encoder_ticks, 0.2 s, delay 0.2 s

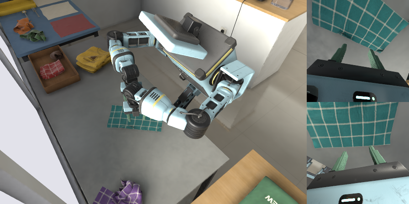R joints 130 25 -90 106 96 -92 23, 471 -67 88, 2 -2 -100, 86 -52 2, 66. L joints 128 20 -87 92 95 -95 -46, 522 61 92, -1 1 -100, -88 47 2, 66. Torso joints 313. Base. Camera 809 620 954, -37 -53 -76, -82 58 0
3532,2327,1025,3254,3140,1003,2305,66,3505,2281,1054,3095,3131,968,1525,66,313,0,0,2048

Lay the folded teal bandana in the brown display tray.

3530,2313,1024,3261,3137,1008,2423,66,3495,2250,1058,3047,3116,968,1374,66,313,0,0,2048
